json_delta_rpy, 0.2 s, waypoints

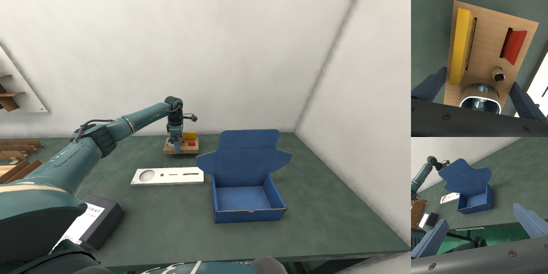R 280 -314 329, 54 67 -52, 56 -74 -37, 110. L 571 361 65, 0 0 -100, -91 -41 0, 101. Base. Head 22 36. Camera 111 33 497, 76 30 -58, 37 -93 0

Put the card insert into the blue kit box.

{"right": {"position": {"x": -0.2, "y": -0.3, "z": -0.4}}, "left": {"position": {"x": -10.4, "y": -27.9, "z": 33.0}, "rotation": {"roll": 0.0, "pitch": 0.2, "yaw": 0.0}, "grip": 0.87}, "base": {"forward": -0.1, "left": 0.0, "turn_left": 0.0}, "head": {"pan": -0.2, "tilt": 0.0}}
